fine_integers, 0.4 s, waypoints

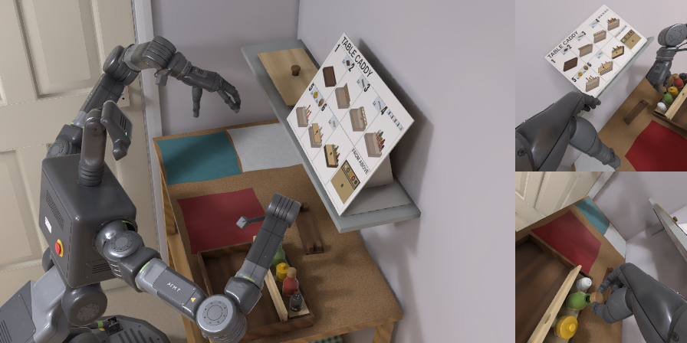R 476 -309 151, 17 -6 -98, 34 94 0, 9, tips 15 29 124, 16 61 126, 7 46 63, -10 43 56, -22 42 51. L 450 -10 393, 20 -16 -97, -77 58 -26, 96, tips 15 12 123, 21 -106 124, 4 -106 125, -13 -107 122, -28 -104 102. Base. Camera -270 -1378 1468, 41 65 -64, 86 -52 2
47610,-30865,15089,5163,29161,-418,913,1549,2939,12417,1561,6150,12553,684,4554,6274,-1038,4289,5590,-2196,4179,5071,45014,-1040,39334,-13434,26893,-3524,9600,1503,1197,12309,2111,-10564,12424,399,-10617,12530,-1255,-10690,12154,-2815,-10436,10223,0,0,0

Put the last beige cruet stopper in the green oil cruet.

47661,-30643,15121,5161,29150,-436,0,1722,5188,11605,1945,3976,11641,683,4562,6256,-1068,4324,5586,-2148,4142,5119,44988,-1002,39347,-13427,26907,-3426,9600,1501,1194,12310,2112,-10562,12425,399,-10616,12531,-1257,-10692,12153,-2817,-10434,10224,14,5,6
